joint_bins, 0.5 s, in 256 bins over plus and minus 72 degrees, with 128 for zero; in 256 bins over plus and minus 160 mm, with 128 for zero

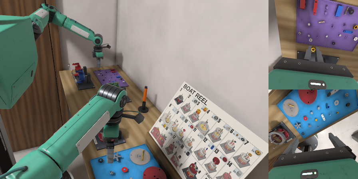R joints 69 54 -69 115 -100 98 -121, 517 -255 999, 0 0 -100, 0 -100 0, 110. L joints 49 98 -76 96 92 -63 19, 381 684 892, 0 1 -100, 36 -93 -1, 14. Torso joints 681. Base. Camera 530 -764 1536, 9 86 -50, 100 -6 8

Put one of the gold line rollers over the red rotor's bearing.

128 128 128 128 128 128 128 255 131 163 119 157 140 135 119 0 128 128 128 128
